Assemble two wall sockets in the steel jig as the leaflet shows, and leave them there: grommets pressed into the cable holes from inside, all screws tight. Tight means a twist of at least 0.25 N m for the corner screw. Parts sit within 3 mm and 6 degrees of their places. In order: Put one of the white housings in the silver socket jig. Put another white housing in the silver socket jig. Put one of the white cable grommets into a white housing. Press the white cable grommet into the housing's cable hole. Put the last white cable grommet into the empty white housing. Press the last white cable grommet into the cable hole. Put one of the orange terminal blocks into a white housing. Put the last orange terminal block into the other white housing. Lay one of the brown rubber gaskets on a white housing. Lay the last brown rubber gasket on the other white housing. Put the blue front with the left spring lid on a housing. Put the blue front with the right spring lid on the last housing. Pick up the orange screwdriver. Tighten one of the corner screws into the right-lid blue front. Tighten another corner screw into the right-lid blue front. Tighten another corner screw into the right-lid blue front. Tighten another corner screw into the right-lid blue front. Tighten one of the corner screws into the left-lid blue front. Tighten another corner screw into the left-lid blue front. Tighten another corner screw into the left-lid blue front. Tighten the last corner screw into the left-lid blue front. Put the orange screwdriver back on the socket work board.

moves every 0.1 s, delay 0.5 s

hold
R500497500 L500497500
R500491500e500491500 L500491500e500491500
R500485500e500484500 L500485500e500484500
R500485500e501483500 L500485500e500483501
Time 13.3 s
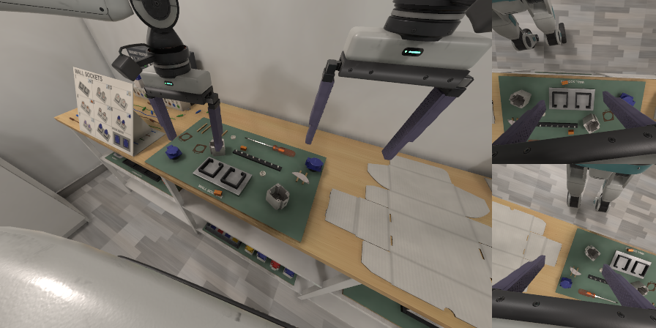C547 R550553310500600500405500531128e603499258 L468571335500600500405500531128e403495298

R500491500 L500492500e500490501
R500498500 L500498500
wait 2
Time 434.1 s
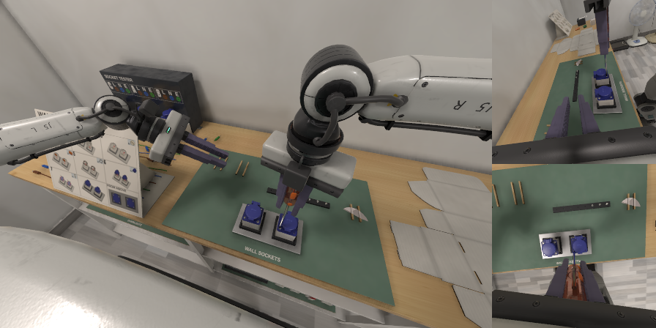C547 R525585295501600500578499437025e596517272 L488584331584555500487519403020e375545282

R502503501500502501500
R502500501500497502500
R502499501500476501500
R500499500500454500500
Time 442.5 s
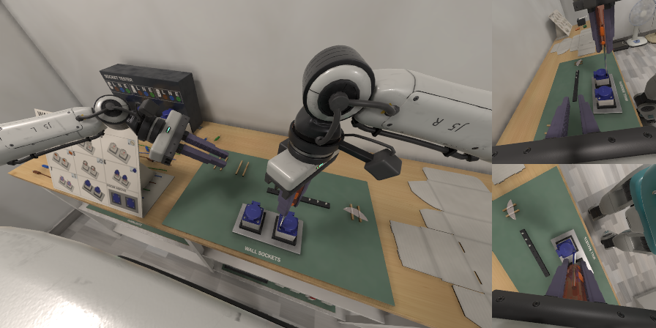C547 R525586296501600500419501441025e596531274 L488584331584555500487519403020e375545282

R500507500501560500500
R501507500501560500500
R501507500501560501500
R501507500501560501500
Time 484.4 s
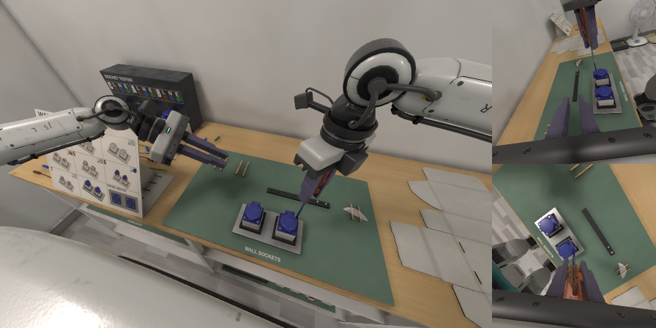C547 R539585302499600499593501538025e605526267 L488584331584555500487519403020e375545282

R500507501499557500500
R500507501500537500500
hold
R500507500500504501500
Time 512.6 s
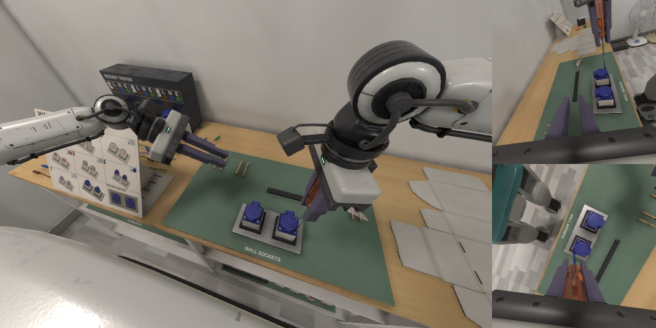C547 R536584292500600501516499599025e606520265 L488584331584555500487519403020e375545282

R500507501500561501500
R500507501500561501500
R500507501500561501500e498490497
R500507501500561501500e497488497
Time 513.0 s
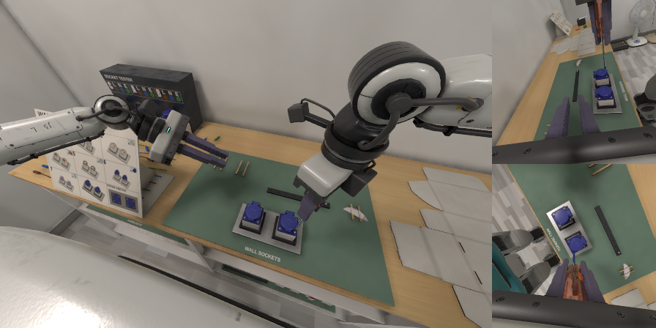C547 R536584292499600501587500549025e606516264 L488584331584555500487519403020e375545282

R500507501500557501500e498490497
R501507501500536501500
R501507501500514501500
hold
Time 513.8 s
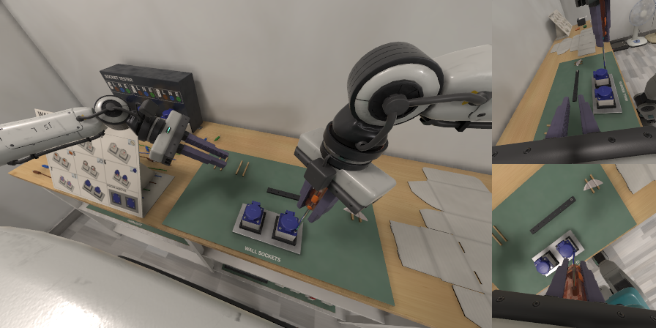C547 R535584292500600501543501410025e604507262 L488584331584555500487519403020e375545282

R500500501500453500500
R500500500500443500500
R500499500500441500500
R500499500500441500500e503509502
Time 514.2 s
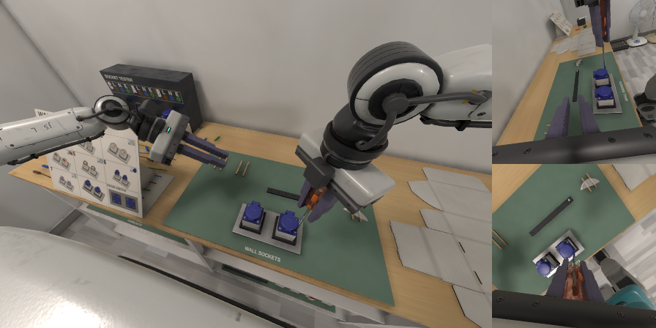C547 R535584292500600501541501409025e604507262 L488584331584555500487519403020e375545282

R500500500500441500500
R500500500500440500500
R500500500500440501500
R500500500500441501500
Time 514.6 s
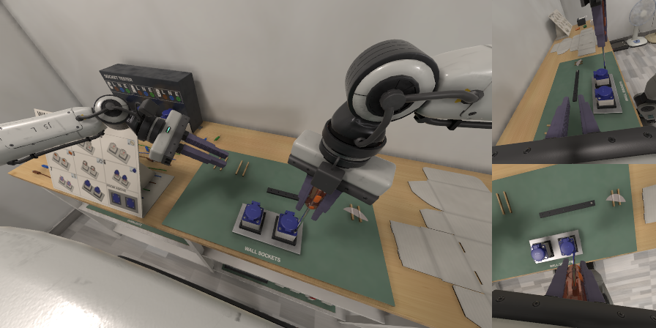C547 R535584292500600500584500446025e604511263 L488584331584555500487519403020e375545282

R501500500500441500500e500507502
R500500500500441500500
R500500500500441500500
R500500500500440500500
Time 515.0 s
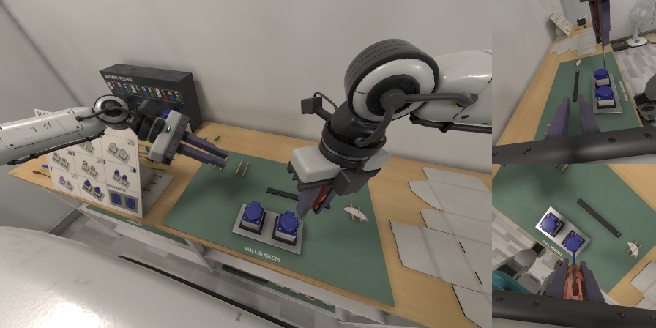C547 R535584292500600500594500533025e605516264 L488584331584555500487519403020e375545282

R500500501500440500500
R500500500500441500500e499506502
R500500500500441500500
R500500500500440500500
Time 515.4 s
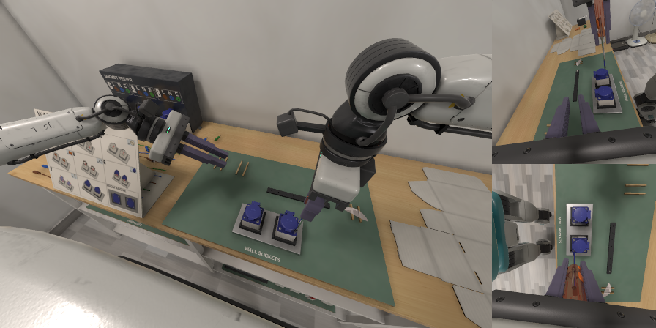C547 R536584292500600500533500594025e606520265 L488584331584555500487519403020e375545282

R499500500500440500500
R499500500500441500500
R500500500500441500500e499503501
R500500500500440500500
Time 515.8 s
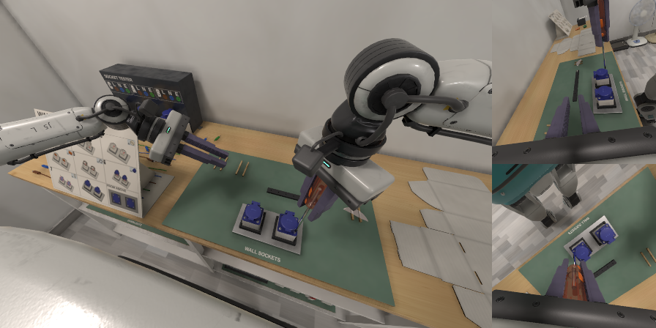C547 R536584292500600500447500585025e605524266 L488584331584555500487519403020e375545282

R500500500500445500500
R500504500500466500500
R500507500500492500500
R500506500500523500500
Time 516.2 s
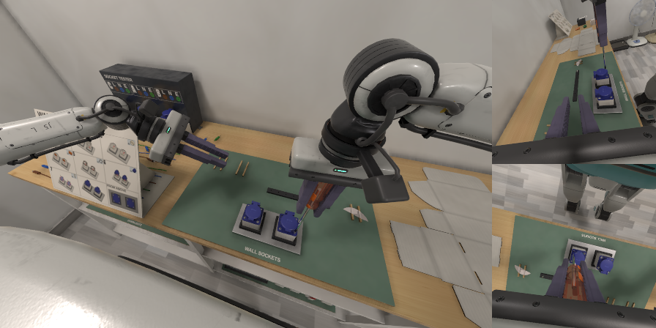C547 R535584292500600500401500511025e605528267 L488584331584555500487519403020e375545282

R500506500500547500500
R501506499500558500500
R501507499501561501500
R501507499501562501500e504495496
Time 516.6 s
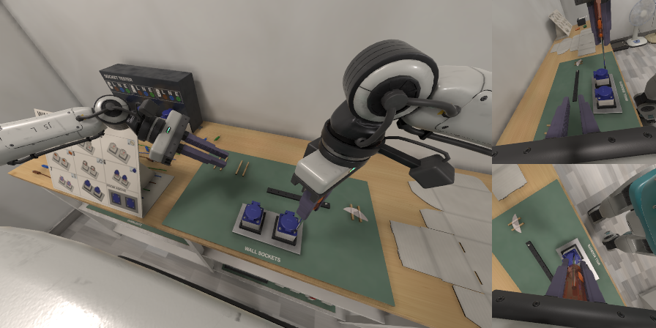C547 R535584292500600500419500441025e605530268 L488584331584555500487519403020e375545282

R501507499500562501500e504494496
R501507500500561501500e503496497
R501507500500561501500e503496497
R500507500500562501500
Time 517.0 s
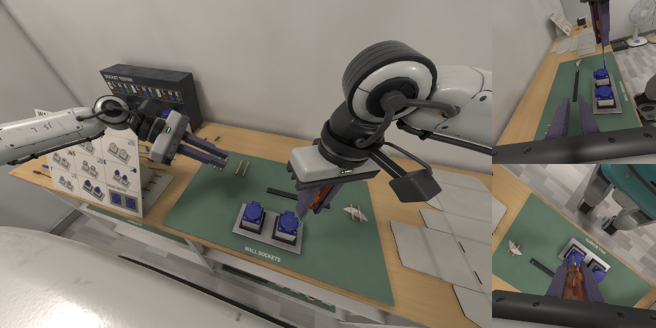C547 R535584293500600500400500492025e605529268 L488584331584555500487519403020e375545282

R500507500500562501500
R500507500500562501500
R500507500500562501500
R500507500500561501500
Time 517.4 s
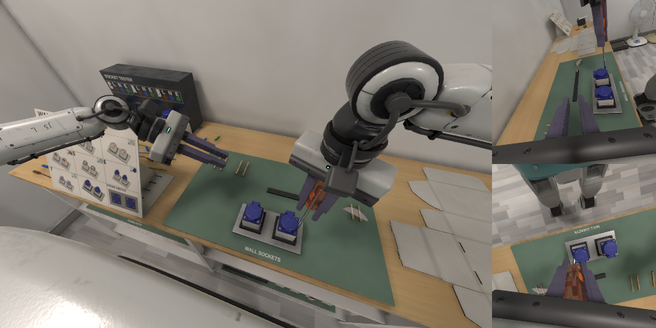C547 R536584292500600501432499573025e606525266 L488584331584555500487519403020e375545282

R500507500500561501500e502494497
R500507500500562501500e502491496
R500507500501562501500
R500507500500562501500
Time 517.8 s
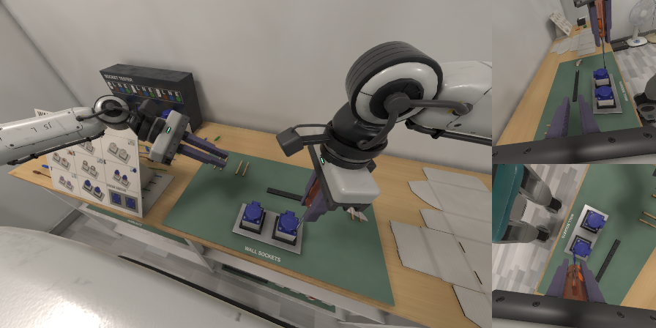C547 R536584292500600501515499599025e606522266 L488584331584555500487519403020e375545282

R500507500500562501500
R500507500500562501500
R500507500500561501500
R500507500500561501500e499490497
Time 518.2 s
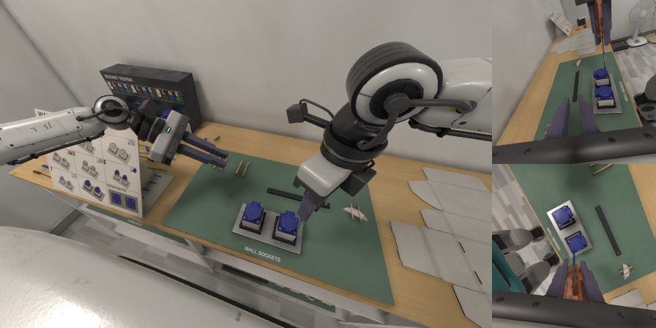C547 R536584292500600501587500550025e606519265 L488584331584555500487519403020e375545282

R500507500500558501500
R500507500500537501500
R500507500500514500500
hold
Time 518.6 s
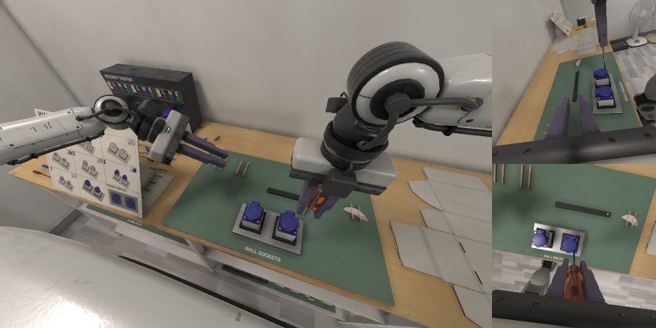C547 R536584292500600501593501463025e606515264 L488584331584555500487519403020e375545282

R501507500
hold
R501503501
R500500502499498500500
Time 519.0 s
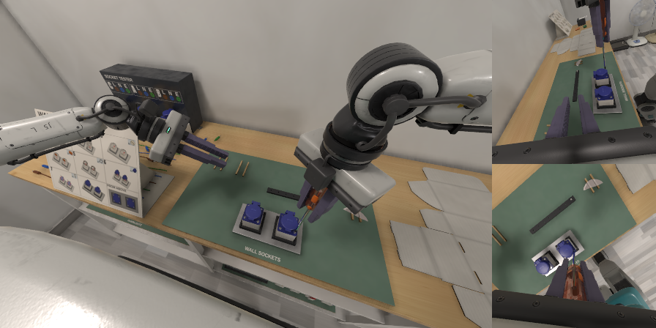C547 R535584292500600501543501410025e605511263 L488584331584555500487519403020e375545282

R500499501499477500500
R500499500500453500500
R500500500501443500500
R500500500501441500500
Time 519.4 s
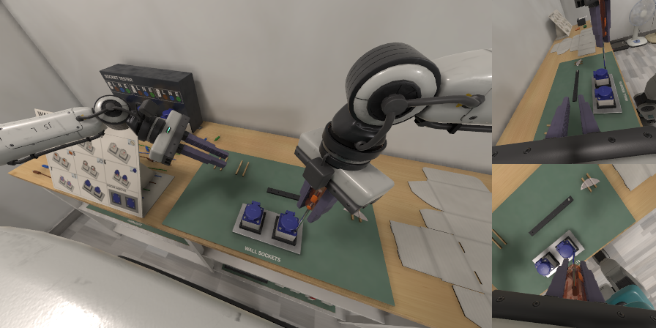C547 R535584292500600501542501409025e605511263 L488584331584555500487519403020e375545282

R500500500500441500500
R501500500500441500500e501509502
R501500500500441500500
R500500500500440500500
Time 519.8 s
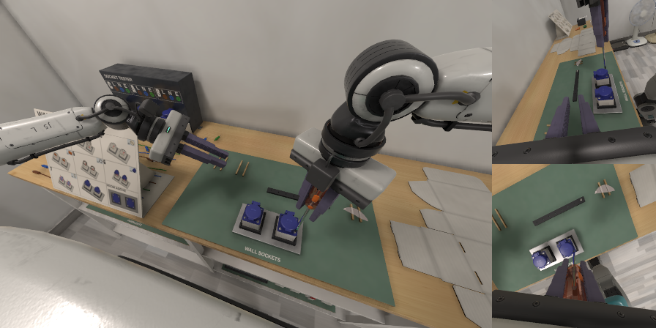C547 R535584292500600500571500429025e605513264 L488584331584555500487519403020e375545282

R500500500500440500500
R500500500500441500500e499507502
R500500500500441500500
R500500500500440500500
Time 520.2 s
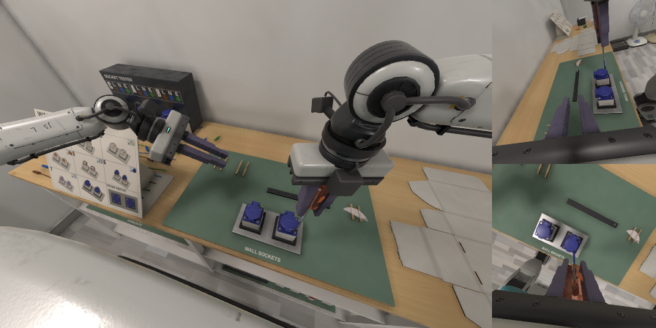C547 R535584292500600500599500510025e605518265 L488584331584555500487519403020e375545282

R500500500499440500500
R500500500500441500500e499506502
R500500501500441500500
R500500501500440500500
